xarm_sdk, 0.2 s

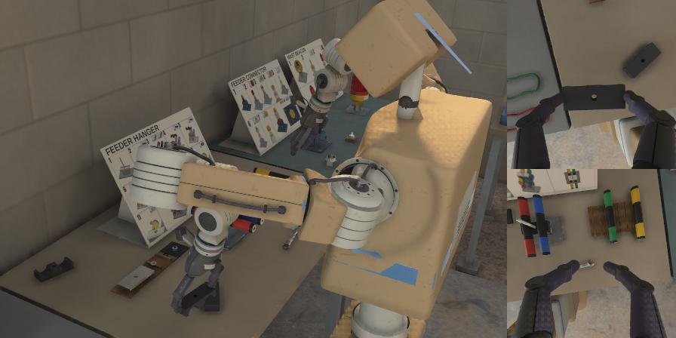R 382 -371 241, 34 -6 -94, -18 -98 0, 35, tips 0 -26 146, 0 25 146. L 353 223 120, 26 -5 -96, -17 -98 1, 86, tips 0 55 146, 0 -47 147. Base. Camera -205 1060 894, 41 -81 -43, -88 -47 4
right.set_servo_cartesian([382.2, -371.5, 240.7, -179.8, -20.2, -10.4])
right.set_gripper_position(233)
right.move_thumb(0.0, -25.8, 146.1)
right.move_index(0.0, 25.4, 146.4)
left.set_servo_cartesian([352.8, 223.3, 120.0, 179.5, -15.6, -9.9])
left.set_gripper_position(579)
left.move_thumb(0.0, 55.3, 146.1)
left.move_index(0.0, -47.2, 146.6)
base.move(0.0, 0.0, 0.0)

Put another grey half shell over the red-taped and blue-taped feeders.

right.set_servo_cartesian([382.2, -371.4, 241.1, -179.8, -20.2, -10.4])
right.set_gripper_position(232)
right.move_index(0.0, 25.5, 146.3)
left.set_servo_cartesian([364.7, 228.3, 154.5, 180.2, -15.6, 6.7])
left.set_gripper_position(479)
left.move_thumb(0.0, 37.0, 145.8)
left.move_index(0.0, -19.6, 143.6)
